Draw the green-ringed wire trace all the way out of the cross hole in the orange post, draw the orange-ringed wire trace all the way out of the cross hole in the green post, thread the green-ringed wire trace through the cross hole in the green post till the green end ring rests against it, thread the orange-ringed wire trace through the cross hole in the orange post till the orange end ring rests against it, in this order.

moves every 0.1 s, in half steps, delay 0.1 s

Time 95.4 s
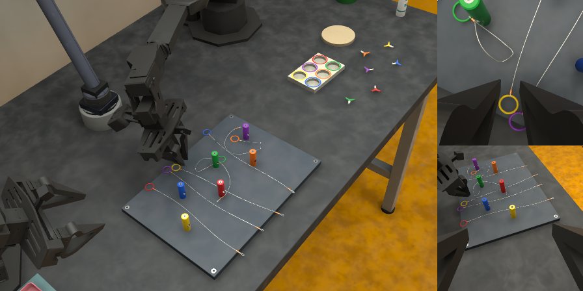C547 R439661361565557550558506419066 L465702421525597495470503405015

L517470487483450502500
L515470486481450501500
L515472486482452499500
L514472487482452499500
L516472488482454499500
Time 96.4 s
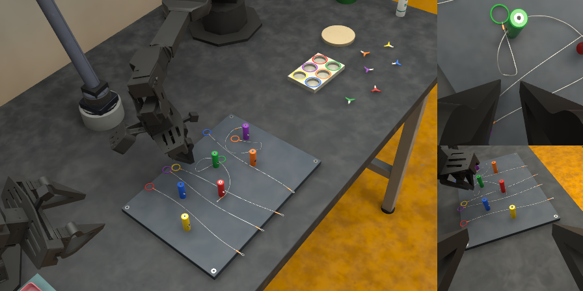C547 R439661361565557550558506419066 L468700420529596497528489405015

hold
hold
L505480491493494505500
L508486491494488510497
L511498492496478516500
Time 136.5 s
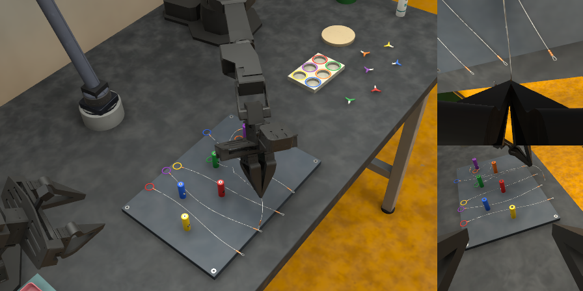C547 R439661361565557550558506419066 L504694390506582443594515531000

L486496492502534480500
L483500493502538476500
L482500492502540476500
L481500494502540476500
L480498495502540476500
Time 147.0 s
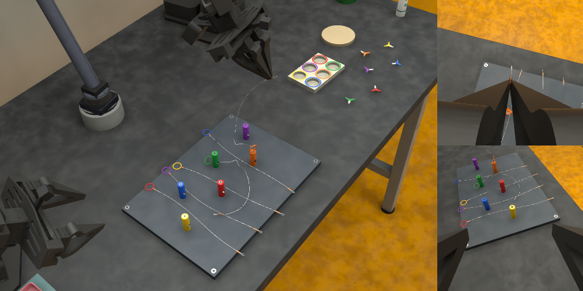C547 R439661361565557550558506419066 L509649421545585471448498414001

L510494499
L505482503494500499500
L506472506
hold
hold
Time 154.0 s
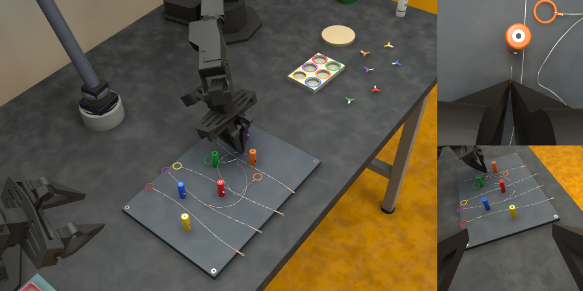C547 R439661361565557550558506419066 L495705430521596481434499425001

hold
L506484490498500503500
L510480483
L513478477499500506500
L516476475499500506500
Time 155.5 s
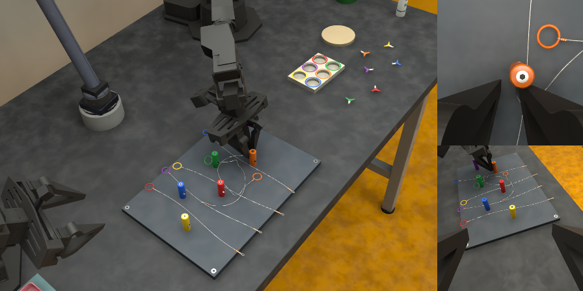C547 R439661361565557550558506419066 L499705427517598485434500425019

L503480486494500499500
L502476488494500499500
L497454485491500500500
L488434484487498499500
L481434489480498491500
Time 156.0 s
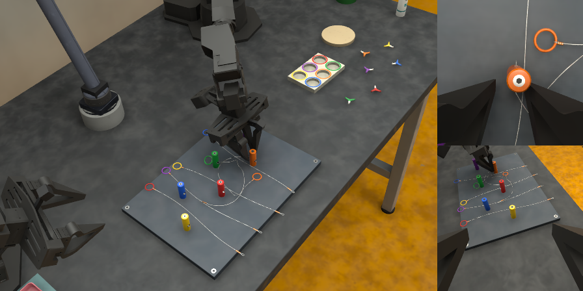C547 R439661361565557550558506419066 L500705426517597484434499425023

L474438497473500483500
L474450501476502482500
hold
hold
hold
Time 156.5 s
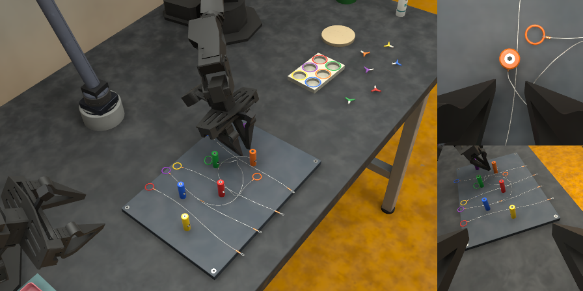C547 R439661361565557550558506419066 L496702427524594477434498425023

hold
hold
hold
hold
hold
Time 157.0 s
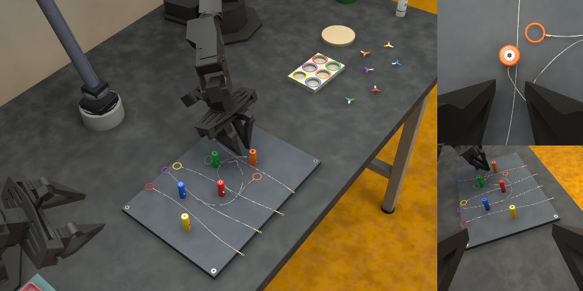C547 R439661361565557550558506419066 L496702427525594476434499425023

hold
hold
hold
L499462493491498500495
L497472489491486500500
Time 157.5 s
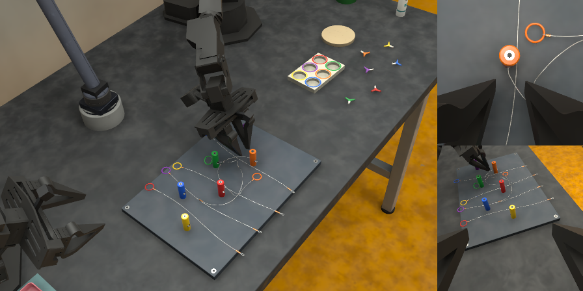C547 R439661361565557550558506419066 L496702427525594476434499425023

L493484484493472501492
L487490481493460501500
L484498480493458501500
L485498482494460499500
L488498484496464500500
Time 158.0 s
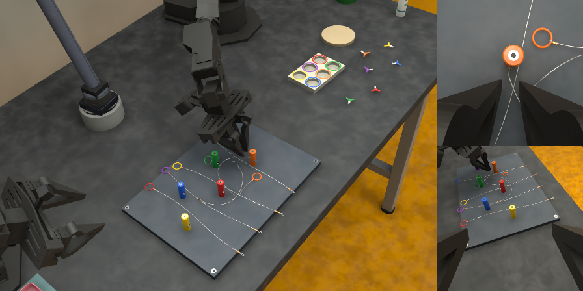C547 R439661361565557550558506419066 L496703427529594481450498414014

L494498485496468500500
L496498486495472502500
L496492486493482501500
hold
hold
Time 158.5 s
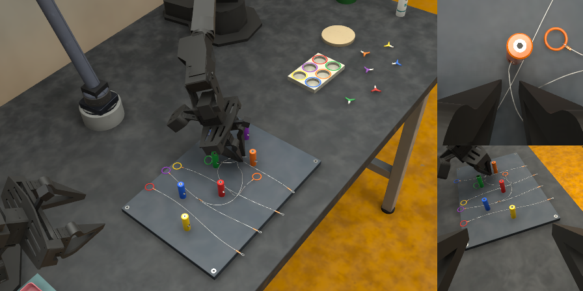C547 R439661361565557550558506419066 L495707426533594488470498405014

hold
hold
L495480488494500499486
hold
hold
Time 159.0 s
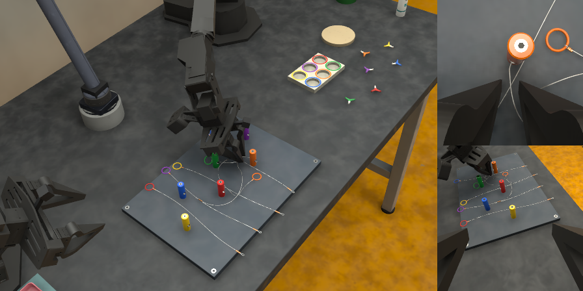C547 R439661361565557550558506419066 L495707426533594488471498404009

hold
hold
hold
L499474490495506502500
L506462494496520500500
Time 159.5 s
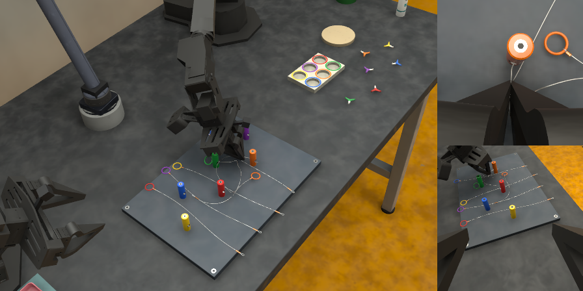C547 R439661361565557550558506419066 L495707426533594488471498404000

L511456497495532502500
L515450497494536503500
L521446491492532507500
L521444482491530508500
L520454481494528510500
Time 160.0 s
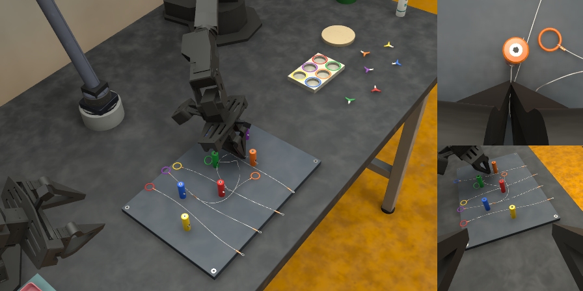C547 R439661361565557550558506419066 L496706427529594484454499411000

L520472484500526512500
L519480487501520510500
L515478486499512506500
L512480486
hold
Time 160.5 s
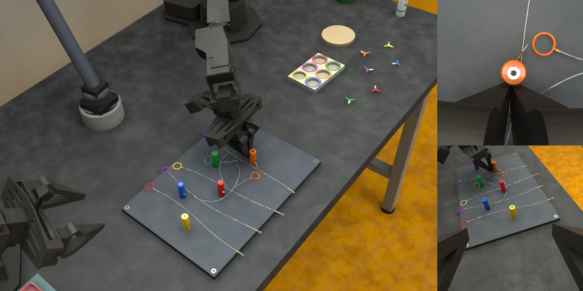C547 R439661361565557550558506419066 L498706426520597483439498421000

hold
hold
hold
hold
hold
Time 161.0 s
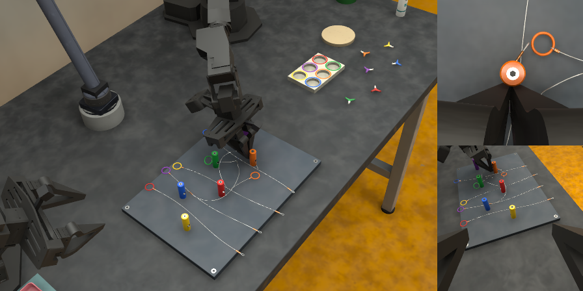C547 R439661361565557550558506419066 L498706426519597483438499421000

hold
hold
hold
hold
L512480486494500499524
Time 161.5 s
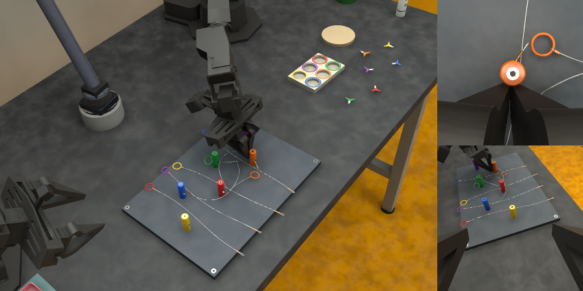C547 R439661361565557550558506419066 L498706426519597483438499421000

hold
hold
hold
hold
L505478487493500501500
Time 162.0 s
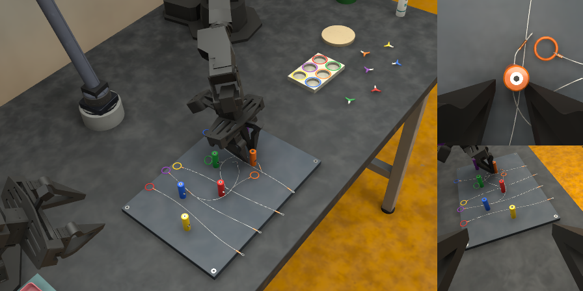C547 R439661361565557550558506419066 L499706426519597484439499421024

hold
L506478485497500505500
L506478485500502512500
L513476482506506522500
L518476480510508531500
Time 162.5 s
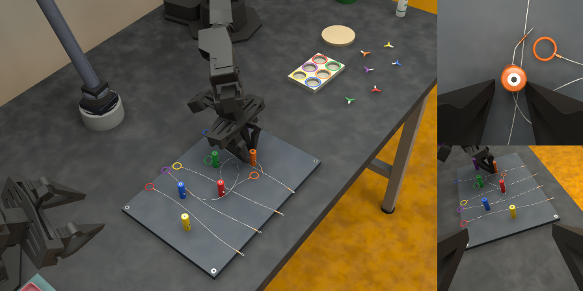C547 R439661361565557550558506419066 L499706426517597484438498422024

L522474478512508539500
L522476478513506542500
L518476476512506544500
L516478475509506544500
L514478476505506540500
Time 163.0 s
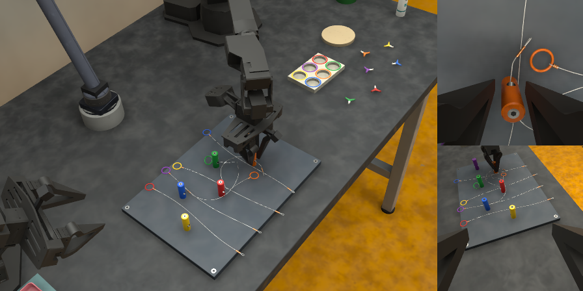C547 R439661361565557550558506419066 L502706424492600495435491425024

L515478478502506533500
hold
L505478487496502511500
hold
hold
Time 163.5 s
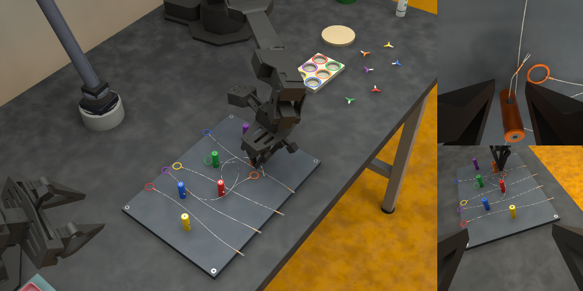C547 R439661361565557550558506419066 L504706422472596501436482426024

hold
L503476490493502501476
hold
hold
hold
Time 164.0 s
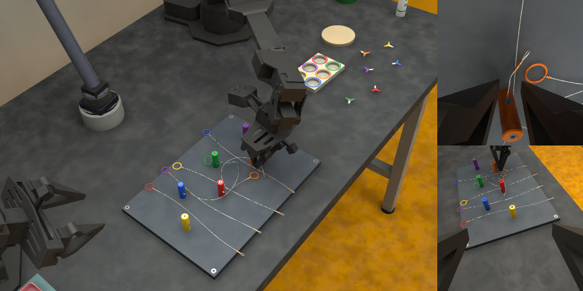C547 R439661361565557550558506419066 L504706421471596501435481426013

hold
hold
hold
hold
hold
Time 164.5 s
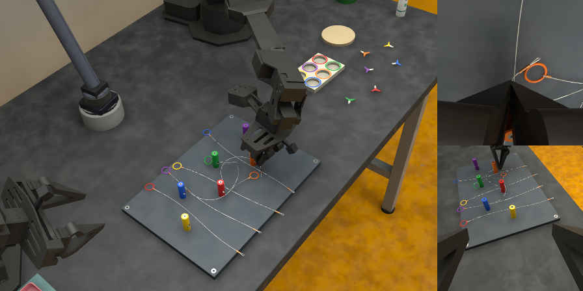C547 R439661361565557550558506419066 L504706421471596501435481426000

hold
hold
hold
hold
hold
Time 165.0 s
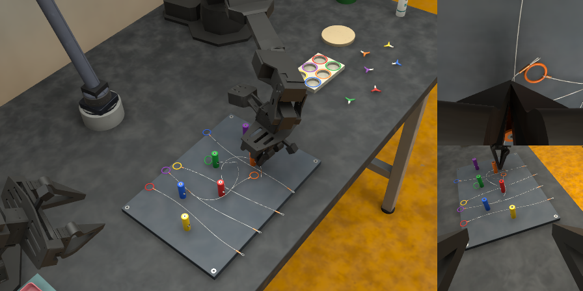C547 R439661361565557550558506419066 L504706421471596501435481426000

hold
hold
L503478490494500499524
hold
hold
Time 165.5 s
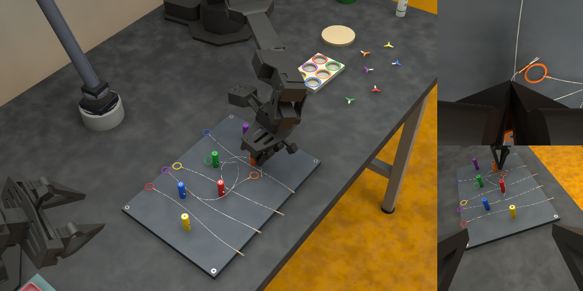C547 R439661361565557550558506419066 L504706421471596501435481426003

hold
hold
hold
L502476492
L497468496492498493500
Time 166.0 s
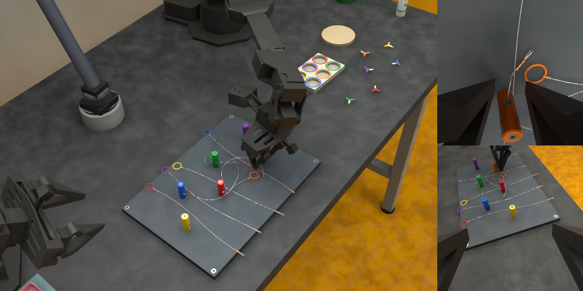C547 R439661361565557550558506419066 L504706421471596501435481426024

L492460502491498483500
L483452509489496471500
L473444512487496463500
L465440517484498459500
L463438521484500459500
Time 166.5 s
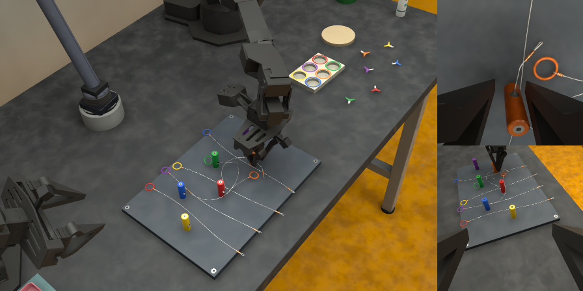C547 R439661361565557550558506419066 L502706424485599500435490424024

L471440518479500460500
L481444510470498460500
L486446501463498461500
L487448495459500463500
L485452494462502469500
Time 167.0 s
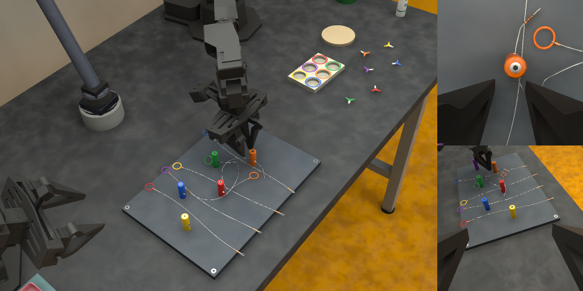C547 R439661361565557550558506419066 L497702427512599488435499424024

L486456492468504475500
L491460492477504485500
hold
hold
L499460493489500499500
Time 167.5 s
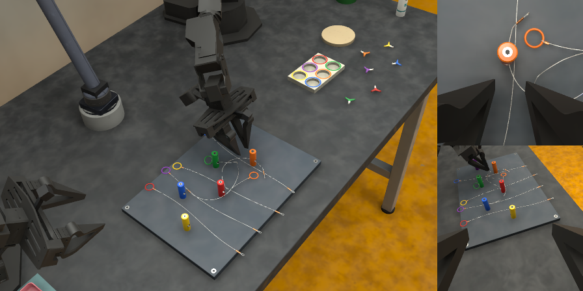C547 R439661361565557550558506419066 L495702427525594476434499425024

hold
hold
hold
hold
hold
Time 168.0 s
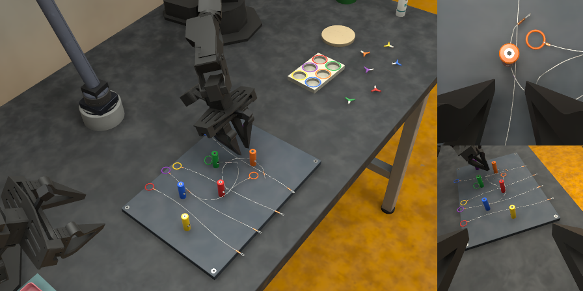C547 R439661361565557550558506419066 L496702428525594476434499425024

hold
hold
hold
hold
L493474484491484500495
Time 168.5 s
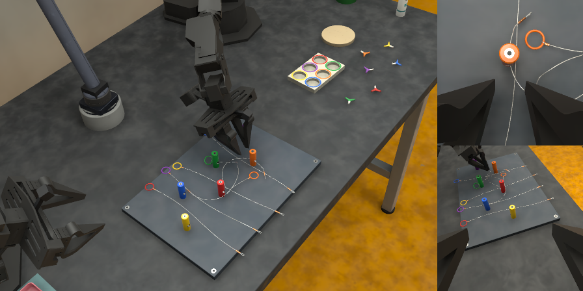C547 R439661361565557550558506419066 L496702428525594476434499425024

L489486478493468501491
L485492473493456501500
L483502477496452500497
L485500478496452500500
L487498479495454502500
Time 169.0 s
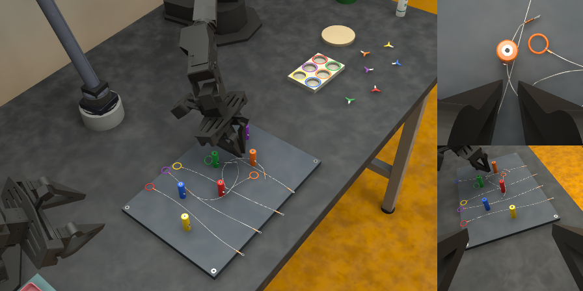C547 R439661361565557550558506419066 L494704426530594482455498411012

L487498481495458502500
L490496485495462502500
L492492486495474502500
hold
hold
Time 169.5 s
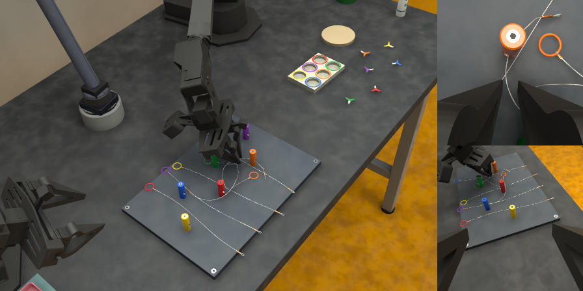C547 R439661361565557550558506419066 L493707425533594491480498402012

hold
hold
L495478488493500501488
hold
hold
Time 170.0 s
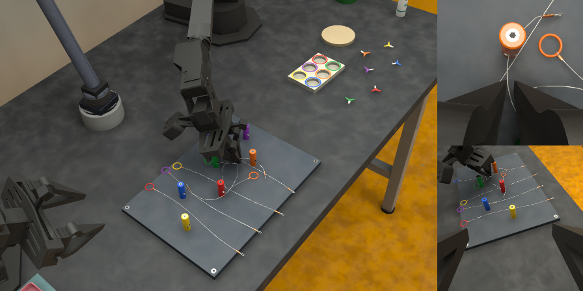C547 R439661361565557550558506419066 L493707425533594491480498402002

hold
hold
hold
L502472492494508499500
L511462497494522499500
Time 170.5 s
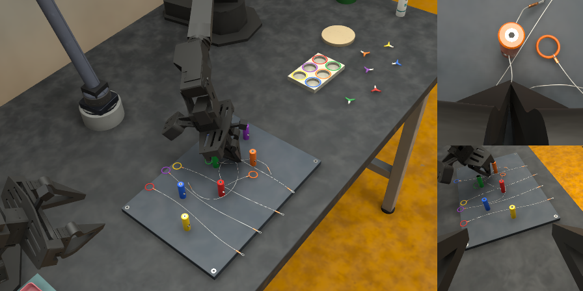C547 R439661361565557550558506419066 L493707425533594491480498402000

L520456502494534499500
L524450502493540501500
L528448500493538505500
L525452496495538509500
L522450489496536511500
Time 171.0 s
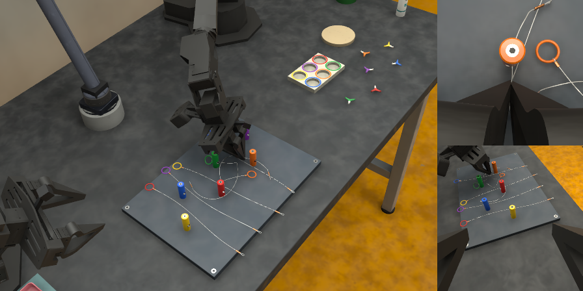C547 R439661361565557550558506419066 L496707426530594485457499410000

L521444482495534513500
L518442480492528509500
hold
L509444480486508504500
hold
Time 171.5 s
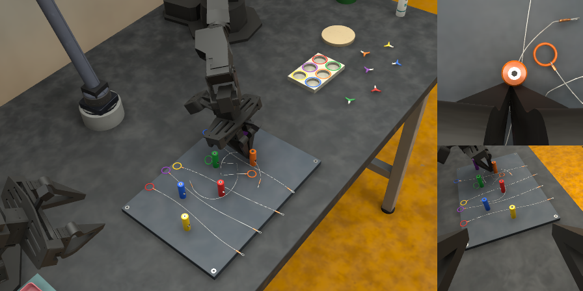C547 R439661361565557550558506419066 L498706426520597484440499420000

hold
L509444480487500499500
hold
hold
hold
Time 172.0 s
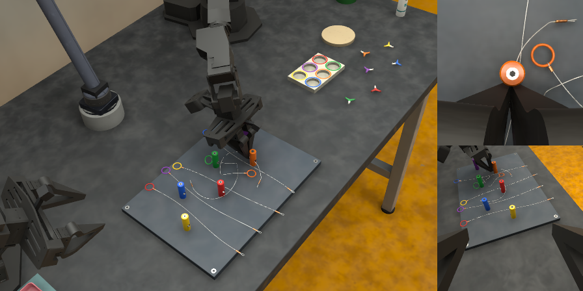C547 R439661361565557550558506419066 L498706426519597484440498420000

hold
hold
hold
hold
L511446481487500499526
